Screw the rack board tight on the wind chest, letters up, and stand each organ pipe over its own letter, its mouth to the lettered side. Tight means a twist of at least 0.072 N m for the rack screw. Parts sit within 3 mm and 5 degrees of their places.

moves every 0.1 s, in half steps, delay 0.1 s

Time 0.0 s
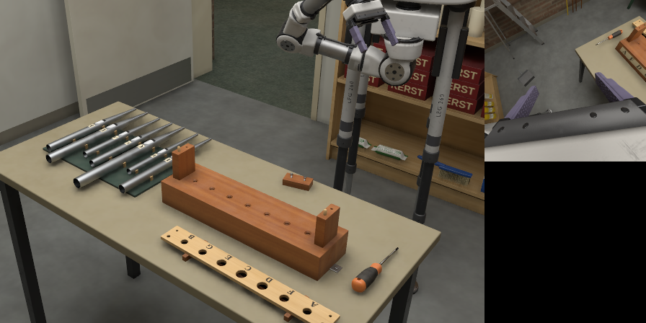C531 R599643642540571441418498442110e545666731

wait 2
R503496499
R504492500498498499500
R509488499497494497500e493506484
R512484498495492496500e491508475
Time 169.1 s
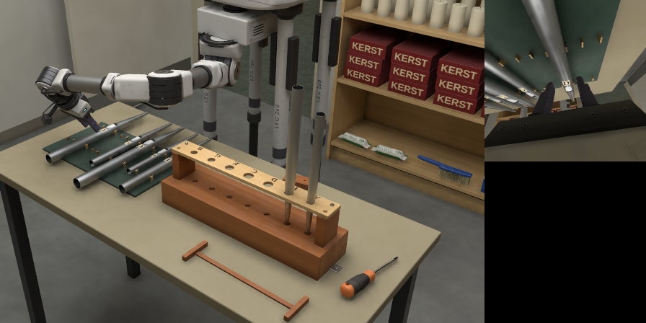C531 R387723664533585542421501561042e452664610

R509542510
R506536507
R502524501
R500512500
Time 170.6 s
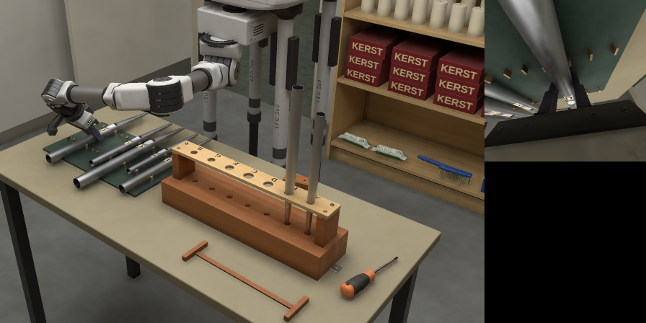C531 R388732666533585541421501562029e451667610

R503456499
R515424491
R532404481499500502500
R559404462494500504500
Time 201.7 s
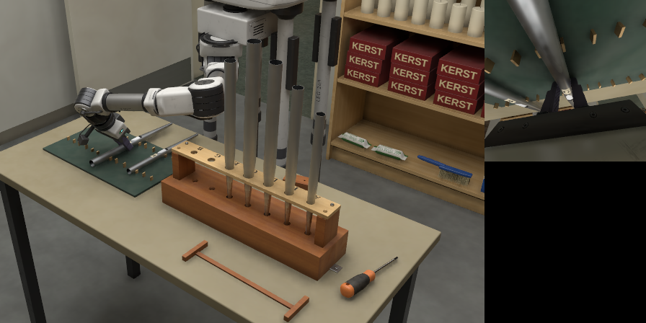C531 R415732652533585542421500562022e480666603

R503456499
R511426494
R523406486497500501500
R542400472489500506500
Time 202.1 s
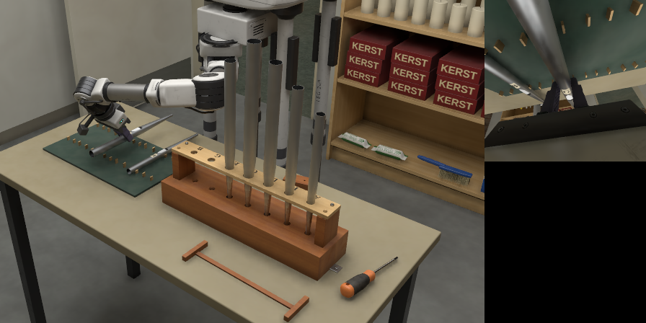C531 R417718651532585541421500562022e484658604

R562404459481500514500
R573410448469500522500
R578414441460500529500e640450549
R577418439453500535500
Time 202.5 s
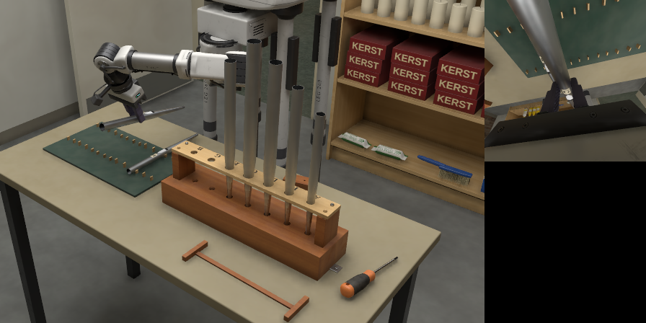C531 R431699641518596522421501561022e509645612

R576418436450500538500
R574416435447500539500
R576412436447498539500
R577410434449498540500
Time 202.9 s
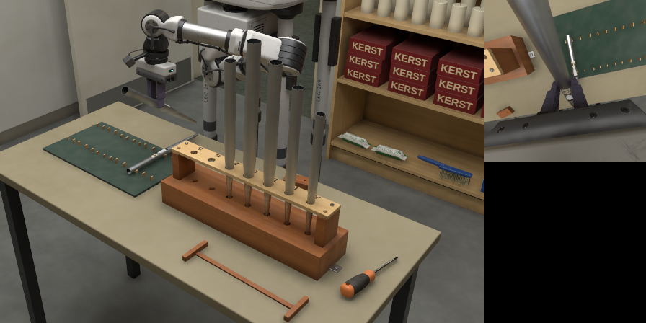C531 R445683629493599489421501561022e533644623

R575408434449500540500
R576408432447500539500
R576408432449498540500
R575408429452498537500
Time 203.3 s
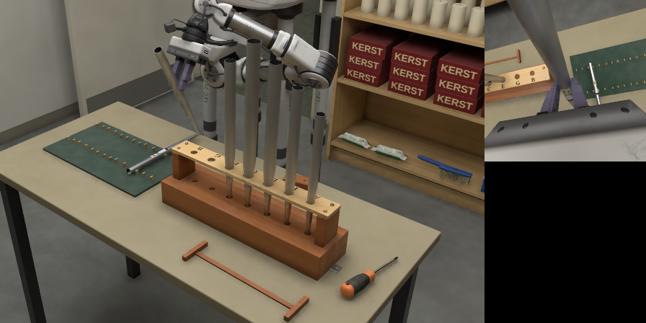C531 R463661613462578450420500560022e560665642

R574408427457500532500
R573414422469500524500
R569422416478500517500
R556442402487500510500
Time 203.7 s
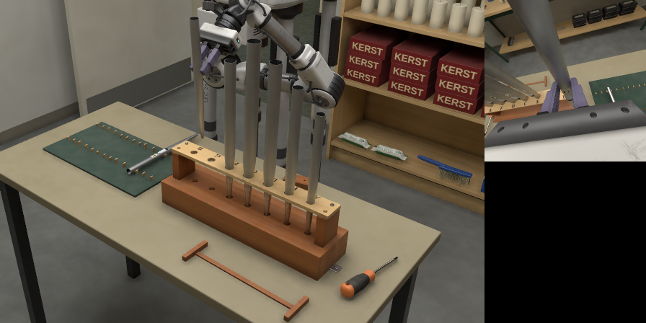C531 R478643596450556434420500561022e565679647

R540462393
R523490401
R510510422500498500500
R502524453
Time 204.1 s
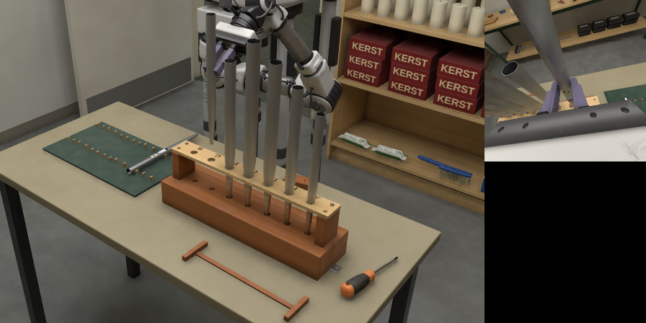C531 R485640576449553433420500560022e562681642

R497528481
R497520497
hold
hold
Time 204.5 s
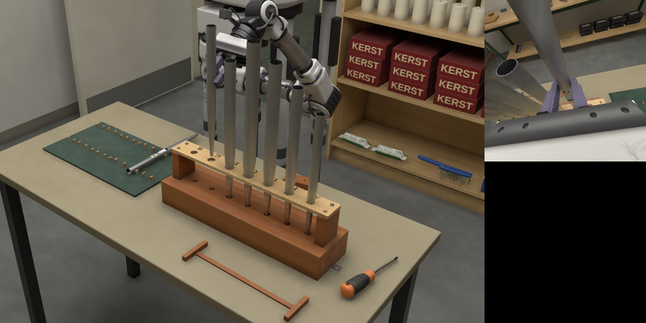C531 R485644574449554432420500560022e561684642

R499500502
R499502502
R497516501
R497534501
R498558499e501554509
